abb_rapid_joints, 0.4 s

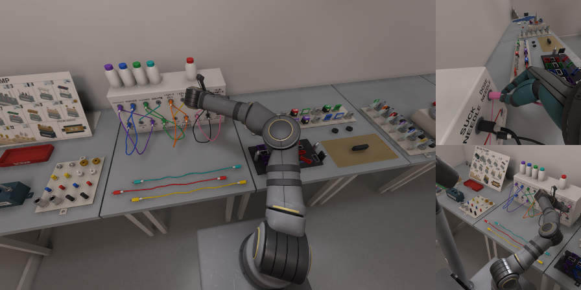R joints 25 66 76 76 63 -91 -6, 664 21 181, 79 -5 -61, -19 -97 -17, 0, tips 11 32 105, 14 46 106, 6 37 55. Torso joints 569. Base. Head -10 51. Camera 15 146 675, 62 -11 -78, -17 -98 0
MoveAbsJ [24.5,66.4,75.5,76.2,63.1,-91.2,-6.4], vmax, fine, tool0;
g_MoveTo 0.0;
Set_thumb [11.2,31.8,104.6];
Set_index [14.4,45.5,106.2];
Set_middle [5.7,36.9,54.5];
Set_torso [568.7];
Set_base [0.0,0.0,0.0];
Set_head [-10.0,50.9];

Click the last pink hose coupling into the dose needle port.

MoveAbsJ [29.5,62.4,78.9,83.8,66.6,-92.4,-9.4], vmax, fine, tool0;
g_MoveTo 9.9;
Set_thumb [12.4,22.4,104.3];
Set_index [12.1,55.9,105.4];
Set_middle [4.7,35.8,61.9];
Set_base [-0.3,0.0,0.0];
